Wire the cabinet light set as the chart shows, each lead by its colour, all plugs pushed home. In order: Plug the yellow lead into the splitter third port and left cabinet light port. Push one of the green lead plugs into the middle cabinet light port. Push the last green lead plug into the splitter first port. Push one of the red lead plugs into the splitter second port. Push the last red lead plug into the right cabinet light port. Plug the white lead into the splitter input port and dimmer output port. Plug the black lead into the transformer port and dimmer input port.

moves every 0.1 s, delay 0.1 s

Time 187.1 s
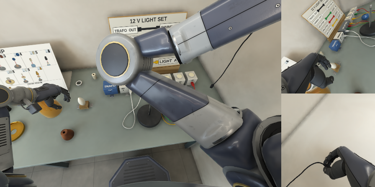C557 R599524334556570544555429544006t515535624i524555625m507557626r490542556l478542551e493547297 L410629319500600499458500409027t514474625i523432625m506432625r490460566l479461559e400619232

hold
hold
hold
hold
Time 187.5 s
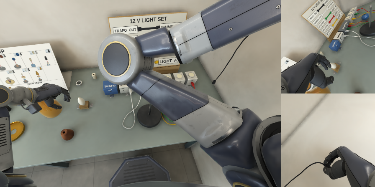C557 R599524334556570545554428544006t515535624i524555625m507557626r490542556l478542551e493547298 L410629319500600499458500409027t514474625i523432625m506432625r490460566l479461559e400619232

hold
R502501499
R502501499
hold
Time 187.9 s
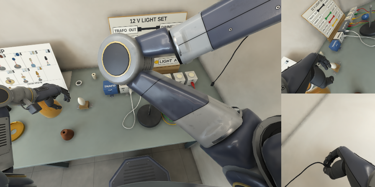C557 R599525334555570545554429544006t515535624i524555625m507557626r490542556l478542551e493547297 L410629319500600499458500409027t514474625i523432625m506432625r490460566l479461559e400619232

hold
hold
hold
hold
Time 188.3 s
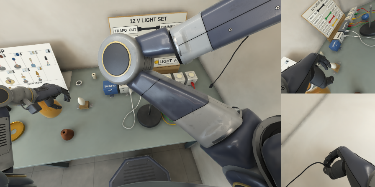C557 R599525334556570545554428544006t515535624i524555625m507557626r490542556l478542551e493547298 L410629319500600499458500409027t514474625i523432625m506432625r490460566l479461559e400619232

hold
hold
hold
hold
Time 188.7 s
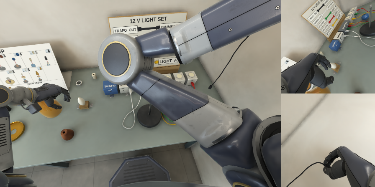C557 R599525334556570545554428544006t515535624i524555625m507557626r490542556l478542551e493547298 L410629319500600499458500409027t514474625i523432625m506432625r490460566l479461559e400619232

hold
hold
hold
hold
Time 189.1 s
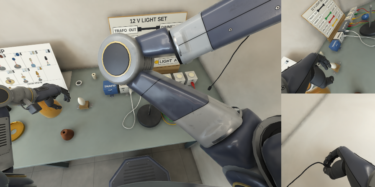C557 R599525334556570545554428544006t515535624i524555625m507557626r490542556l478542551e493547298 L410629319500600499458500409027t514474625i523432625m506432625r490460566l479461559e400619232

hold
hold
hold
hold
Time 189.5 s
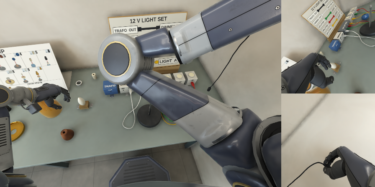C557 R599525334556570545554428544006t515535624i524555625m507557626r490542556l478542551e493547298 L410629319500600499458500409027t514474625i523432625m506432625r490460566l479461559e400619232

hold
hold
hold
hold
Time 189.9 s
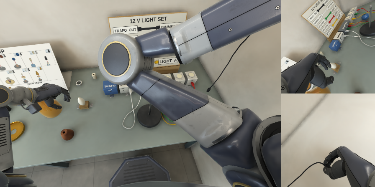C557 R599525334556570545554428544006t515535624i524555625m507557626r490542556l478542551e493547298 L410629319500600499458500409027t514474625i523432625m506432625r490460566l479461559e400619232

hold
hold
hold
hold
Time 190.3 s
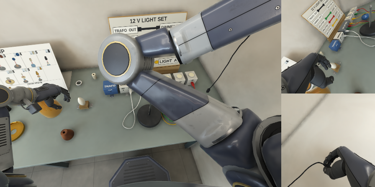C557 R599525334556570545554428544006t515535624i524555625m507557626r490542556l478542551e493547298 L410629319500600499458500409027t514474625i523432625m506432625r490460566l479461559e400619232

hold
hold
hold
hold
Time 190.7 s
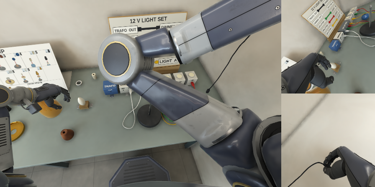C557 R599525334556570545554428544006t515535624i524555625m507557626r490542556l478542551e493547298 L410629319500600499458500409027t514474625i523432625m506432625r490460566l479461559e400619232

hold
hold
hold
hold
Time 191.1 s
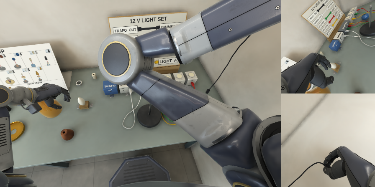C557 R599525334556570545554428544006t515535624i524555625m507557626r490542556l478542551e493547298 L410629319500600499458500409027t514474625i523432625m506432625r490460566l479461559e400619232

hold
hold
hold
hold
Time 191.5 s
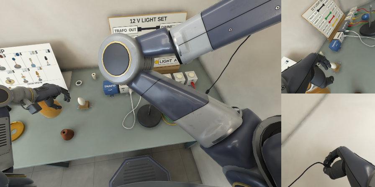C557 R599525334556570545554428544006t515535624i524555625m507557626r490542556l478542551e493547298 L410629319500600499458500409027t514474625i523432625m506432625r490460566l479461559e400619232

hold
hold
hold
hold
hold
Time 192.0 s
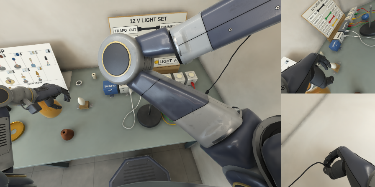C557 R599525334556570545554428544006t515535624i524555625m507557626r490542556l478542551e493547298 L410629319500600499458500409027t514474625i523432625m506432625r490460566l479461559e400619232

hold
hold
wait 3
R487499500
R471498502501499499500
